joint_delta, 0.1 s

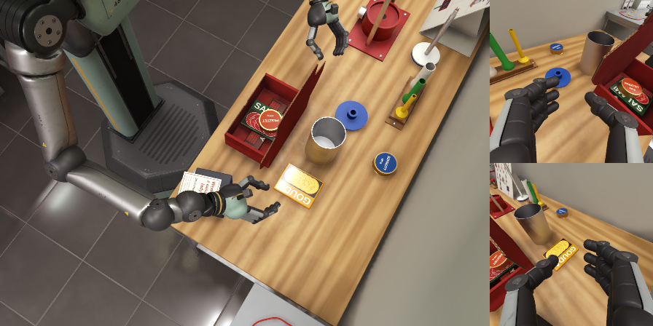R joints 14 31 -6 91 -57 -13 123, 638 -192 947, 59 63 -50, 73 -69 -1, 39, tips 0 -30 144, 23 28 147, 0 27 146, -23 28 146. L joints -1 65 -24 101 -21 8 143, 557 311 922, 65 -57 -50, -64 -77 5, 40, tips 0 31 145, 23 -27 147, 0 -27 146, -23 -27 147. Torso joints 827. Base. Camera 744 -494 2142, -17 28 -95, 85 53 1

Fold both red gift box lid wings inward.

R500500500500500501500501t500500500i500500500m500500500r500501500 L628464465397405546454501t500500500i500499500m500498500r500498500 B500500500
